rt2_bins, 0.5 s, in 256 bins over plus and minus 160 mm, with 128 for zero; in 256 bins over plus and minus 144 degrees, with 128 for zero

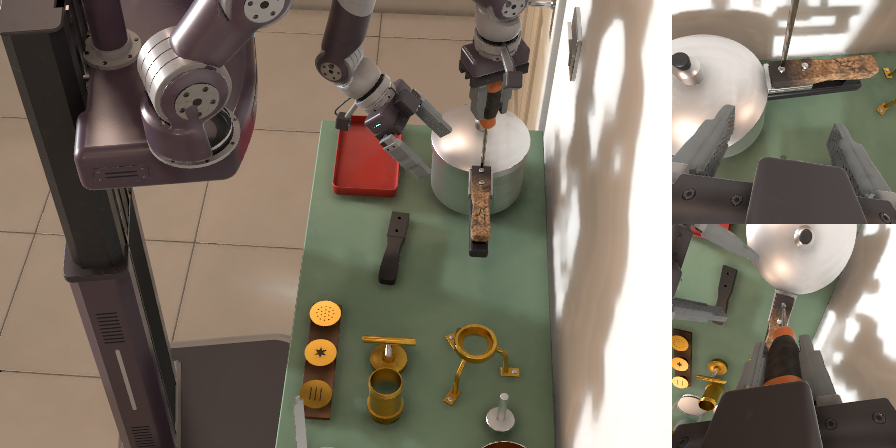R 515 -45 300, 0 0 -100, 96 28 0, 30. L 434 -11 177, 66 -35 -67, -47 -88 -1, 94. Base. Camera 186 -1315 1534, 4 65 -76, 100 -9 -2

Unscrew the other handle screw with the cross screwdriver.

0 127 130 128 128 128 72 199 128 128 128 128 128 128 0 128 128 128
